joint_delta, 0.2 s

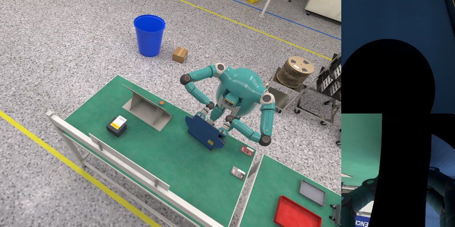R joints 96 50 -100 127 25 -89 18, 499 -124 35, 77 -10 -63, 0 99 -16, 25, tips 0 -21 145, 12 22 147, -12 20 146. L joints 69 46 -71 127 14 -100 -3, 496 123 28, 76 12 -63, -5 99 13, 25, tips 0 22 146, 12 -19 146, -12 -19 146. Torso joints 456. Base. Camera 1404 208 1464, -50 -31 -81, -64 76 10

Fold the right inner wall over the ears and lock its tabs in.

R528543534529580545507499t500500500i500498500m500499500 L509548567536614535481526t500512500i500482500m500487500 T499
